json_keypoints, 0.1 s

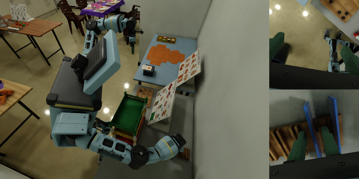R 626 -301 44, 0 -1 -100, -90 43 0, 30. L 412 434 483, 0 0 -100, 0 -100 0, 110. Base. Camera 313 -544 1070, 8 65 -75, 99 -12 0
{"right": {"points": [626.2, -299.5, 164.1, 648.6, -311.3, 44.2, 603.8, -290.0, 44.0]}, "left": {"points": [412.1, 434.0, 602.6, 412.2, 368.9, 482.6, 412.1, 498.9, 482.5]}, "base": [0.0, 0.0, 0.000]}

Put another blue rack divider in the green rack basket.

{"right": {"points": [626.1, -299.5, 164.1, 635.2, -305.0, 44.1, 617.2, -296.4, 44.0]}, "left": {"points": [412.1, 434.1, 602.5, 412.2, 369.0, 482.5, 412.2, 499.0, 482.4]}, "base": [0.0, 0.1, 0.000]}
